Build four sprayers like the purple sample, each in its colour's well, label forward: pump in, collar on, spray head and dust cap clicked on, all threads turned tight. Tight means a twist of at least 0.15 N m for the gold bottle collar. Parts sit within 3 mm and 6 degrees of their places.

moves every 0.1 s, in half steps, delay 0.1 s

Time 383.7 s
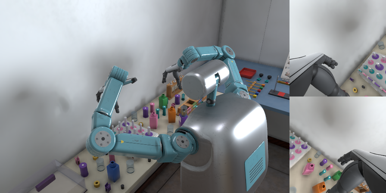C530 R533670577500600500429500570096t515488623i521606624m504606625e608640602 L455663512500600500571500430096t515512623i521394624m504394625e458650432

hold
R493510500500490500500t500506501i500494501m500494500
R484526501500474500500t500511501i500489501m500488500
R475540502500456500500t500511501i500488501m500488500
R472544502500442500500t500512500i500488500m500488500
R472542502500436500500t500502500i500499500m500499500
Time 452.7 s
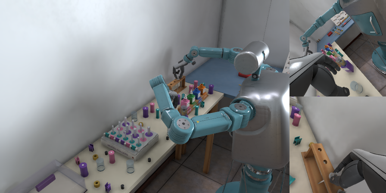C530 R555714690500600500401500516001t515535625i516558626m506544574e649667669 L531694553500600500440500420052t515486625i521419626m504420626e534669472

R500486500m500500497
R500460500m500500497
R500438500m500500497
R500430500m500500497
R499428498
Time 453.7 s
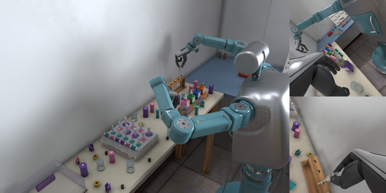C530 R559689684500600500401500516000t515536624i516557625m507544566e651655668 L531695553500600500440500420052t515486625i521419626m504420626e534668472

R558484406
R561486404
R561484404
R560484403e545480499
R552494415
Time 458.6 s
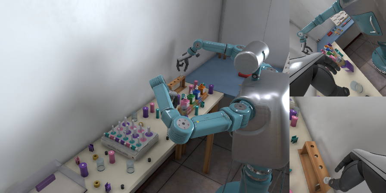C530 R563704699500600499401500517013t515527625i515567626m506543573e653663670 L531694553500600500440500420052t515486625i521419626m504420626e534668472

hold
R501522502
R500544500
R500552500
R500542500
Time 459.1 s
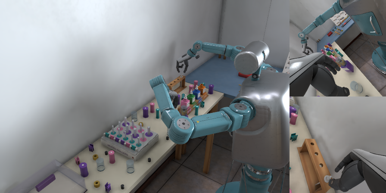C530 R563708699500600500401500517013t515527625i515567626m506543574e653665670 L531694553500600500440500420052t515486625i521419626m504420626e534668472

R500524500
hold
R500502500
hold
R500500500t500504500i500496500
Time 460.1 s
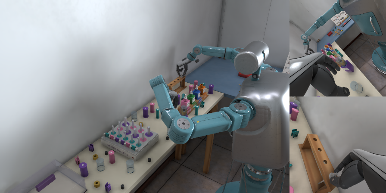C530 R563714699500600500401500517002t515534625i516559626m506543574e653668671 L531694553500600500440500420052t515486625i521419626m504420626e534668472

Rt500503499i500496499
Rt501508497i501491497m500500498
Rt501513495i502487494m500500497
Rt502515494i503486494m500500497
R500496500t502516495i503485495m500500497
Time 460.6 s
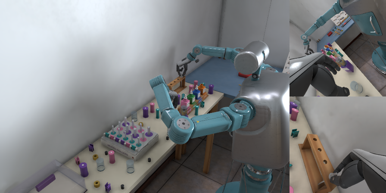C530 R563714699500600500401500517000t515535625i516557626m506543572e653668671 L531694553500600500440500420052t515486625i521419626m504420626e534668472

R500474500t502515495m500500497e501480497
R500448500t501512497i501487496m500500497
R499432498t501508498i500491497m500500497
R499430498t501507498i500492497m500500497
R500428500t502508498m500500497
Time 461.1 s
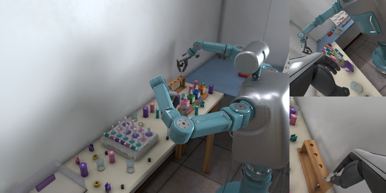C530 R563703699500600500401500517000t514535625i516557626m506543568e653663670 L531694553500600500440500420052t515486625i521419626m504420626e534668472

R507432496m500501498
R521444474
R538458453
R557472434e577476514
R565480421499500498500t502511497i502491497m500500499
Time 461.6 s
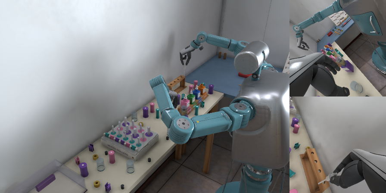C530 R568689692500600500401499517001t515535625i516557626m507544565e658656670 L531694553500600500440500420052t515486625i521419626m504420626e534668472

R571484415499500498500t502512496i502489496
R571486415t502513496i502488496m500501498
R571484415t502514495i502487495
R567486417t502515495i502486495
R554500433e552498495
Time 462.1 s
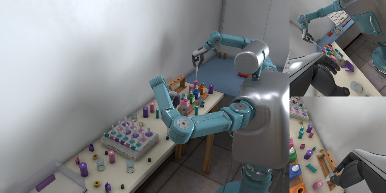C530 R587684670500600501401500517000t515536625i516557626m507545563e679654672 L531694553500600500440500420052t515486625i521419626m504420626e534668472

R538512453e536500496
R519512475
Rt502511497i502489497m500500499
R500502500t502509497i502491497
Rt501507498i501492498m500499500
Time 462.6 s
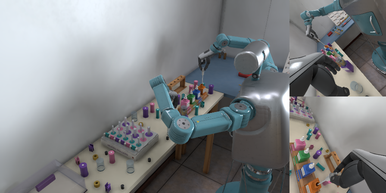C530 R594685662500600500401500517001t515536625i516557626m507545563e687655671 L531694553500600500440500420052t515486625i521419626m504420626e534668472

Ri501492497m500499501
R501506502500500507500m500499502
R502512503501500512500
R502518503
R501526502499500503500
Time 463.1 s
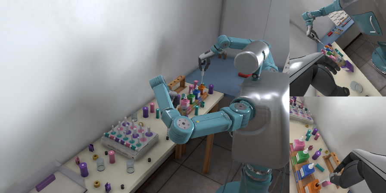C530 R594687662495600500402495517001t515535625i516557626m507544564e689656671 L531694553500600500440500420052t515486625i521419626m504420626e534668472

R500538500
R500550500
R500556500
R500556500
R500548500
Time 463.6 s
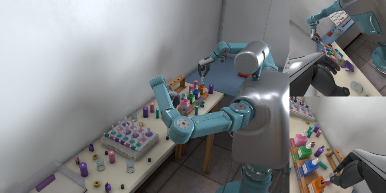C530 R594699662495600500402495517001t515535625i516557626m507544565e691661671 L531694553500600500440500420052t515486625i521419626m504420626e534668472

R500538500
R502532499
R502530499
R500526500
R500522500
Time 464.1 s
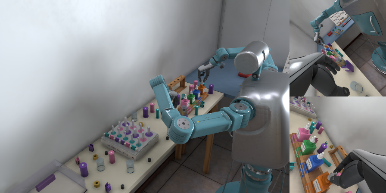C530 R594709662495600500402495517001t515535625i516557626m507544565e692664672 L531694553500600500440500420052t515486625i521419626m504420626e534668472

R500512500
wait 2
R500500500
Lt500503500i500497500m500498500
Lt500511501i501488501m501492501
Lt500519500i502483501m502483501
Lt500522498i503479498m502478499
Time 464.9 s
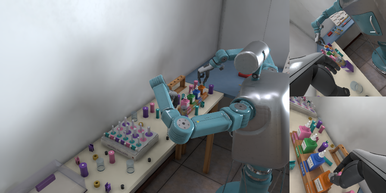C530 R594711662495600500402495517001t515535625i516557626m507544565e692665672 L531694553500600500440500420058t515490625i521415626m504417626e534668472

Lt500516497m502482498
Lt500509498m501489499
hold
hold
hold
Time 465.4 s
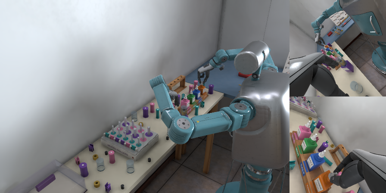C530 R594711662495600500402495517001t515535625i516557626m507544565e692665672 L531694553500600500440500420096t515513623i524397625m506393626e534668472

Rt501505499i501495499 Lt500492501i500503500m500504499
R500500500500502500500t500501500i500499500 Lt500488501i500508500m500510499
Rt500499500i500501500 Lt500487501i500510500m500512500
R500496500t500499500i500501500 L501502504500498500500t500487500m500513500
R496476498t500498500i500502500 L505514523500486500500t500487500i500508499m500513500
R488454493t500497500i499502500e484478501 L510526544500470500500t500487500i500510500m500512500
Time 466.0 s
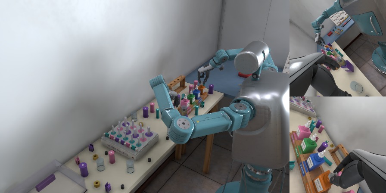C530 R594711662495600500402495518003t515534625i516559626m507544565e692665672 L531695553500600500441500419077t515498624i524408626m506406625e534668472

R469442482501498497500t500494499i499507499m500500502e456462503 L513534556500456500500t500487500i500511500m500512500
R450442471500498493500i499507499m500501504 L514536560500446500500t500495500i500511500m500512500
R446450469500500493500m500500504 L513538563501440502500t500497500i500505500m500505500
R456462474500500493500m500500504 L513538563501442502500t500498500i500505500m500505500
R477478487 L513530556503456501500i500504500
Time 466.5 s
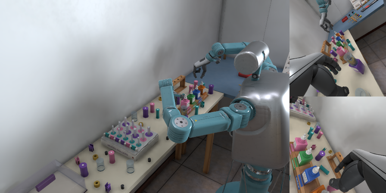C530 R585697657498600500402498517012t515528624i515566625m507545568e680657672 L534703567500600499478499403046t515484624i524422626m506423625e533670475

R492492496500500500500m500500502 L512522543502472499500t500501500i500501500m500500501
Rm500500502 L507512524500486500500t500495499i500503499m500503499
Lt500498500i500501500m500501500
Rm499500502 Lt500495499i500503499m500503499
Rm499500502 Lt501490499i500506499m500505499
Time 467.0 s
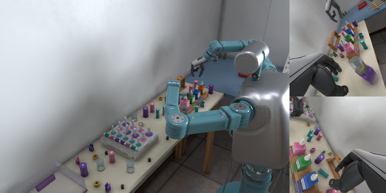C530 R582695655500600500401500517013t515527624i515567625m507544571e676655672 L537708577500600499501499400039t515481624i524426625m506426625e530670482

Lt500501500i500499500m500499500
Rm500500502 B500504500
B501511500
B502518500
L498502497 B502525500
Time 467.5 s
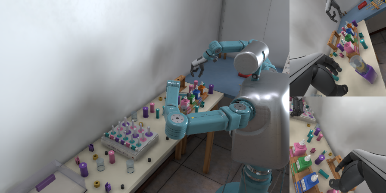C530 R581695654500600500401500517013t515527624i515567625m506544574e675655670 L535708575500600499501499400039t515480624i524426625m506426625e529670480

B502532500
B503539500
B504545500
B504551500
B505555500
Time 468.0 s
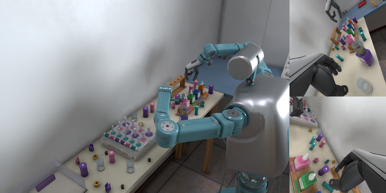C530 R569695640500600500401500517013t515527624i515567625m506544574e662655656 L523708561500600499501499400040t515481624i524425625m506426625e517670466

B505559500
B505563500
B505567500
B506569500
B506570500
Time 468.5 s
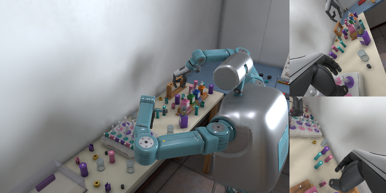C530 R547695615500600500401500517013t515527624i515567625m506544574e640655631 L501708536500600499501499400040t515481624i524425625m506426625e495670441

B506571500
B506571500
L500500500 B506570500
R500500500 B505568500
B505565500
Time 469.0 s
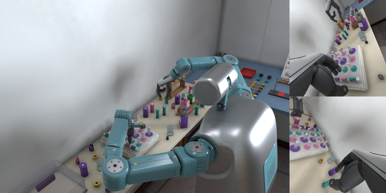C530 R520695585500600500401500517013t515527624i515567625m506544574e614655602 L475708506500600500501500400040t515481624i524425625m506426625e469670411

B505562500
B505559500
B505555500
B504549500
B503543500
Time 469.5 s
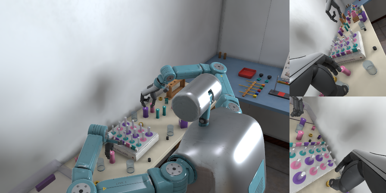C530 R498695560500600500401500517013t515527624i515567625m506544574e592655577 L452708481500600500501500400040t515481624i524425625m506426625e446670386

B503538500
B503531500
B502524500
B501517500
B501510500
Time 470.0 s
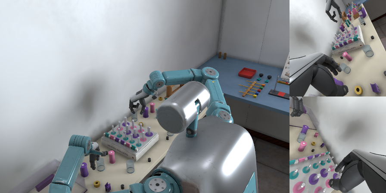C530 R485695545500600500401500517013t515527624i515567625m506544574e579655562 L439709466500600500501500400040t515481624i524425625m506426625e433670372

hold
hold
hold
hold
hold
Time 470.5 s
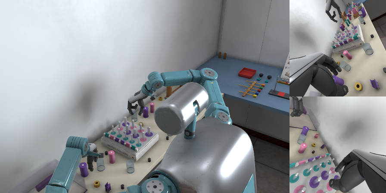C530 R484695544500600500401500517013t515527624i515567625m506544574e577655560 L438708465500600499501499400040t515481624i524425625m506426625e432670370

hold
hold
L501528502
L501558502
L502582503
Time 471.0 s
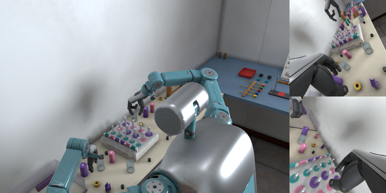C530 R484695544500600500401500517013t515527624i515567625m506544574e577655560 L438712465500600499501499400040t515481624i524425625m506426625e432671370

L502588503
L505576504
L504554502
L501528502
hold
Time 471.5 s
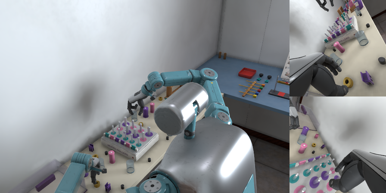C530 R484695544500600500401500517013t515527624i515567625m506544574e577655560 L439731466500600499501499400040t515481624i524425625m506426625e432679370

hold
hold
L500518500
L500538500501500502500
L502544499e502512499
L500534500e500506500
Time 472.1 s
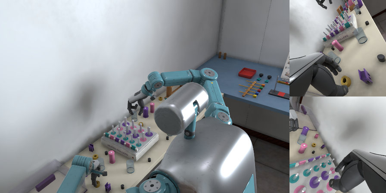C530 R484695544500600500401500517013t515527624i515567625m506544574e577655560 L438735466500600500501500400040t515481624i524425625m506426625e432682370

L500520500
L500508500
hold
hold
Rt500499501i500501501
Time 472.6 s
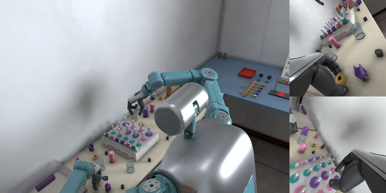C530 R484695543500600500401500517013t515527624i515567625m506544574e577655560 L439740466499600500501500400040t515481624i524425625m506426625e432683370

Rt500491502i500511502m499500510
Rt500477502i504525502m499510532
Rt500467500i506529500m498539548
Rt500469497i505525497m500560539
Ri506516496m501546519
Rm502528503
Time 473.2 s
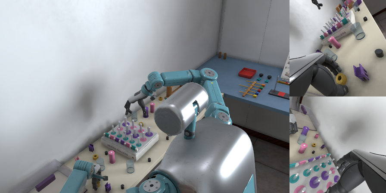C530 R484695544500600500401500517085t515493625i520599626m505588625e577655560 L439740466499600500501500400040t515481624i524425625m506426625e432683370

Rm501512499
hold
Rt500505501i500497500m500492500 Lt500496500i500504500m500504500
Rt500510501i500492499m500487500
Rt500514501i500492499m500487500 Li500505500m500504500
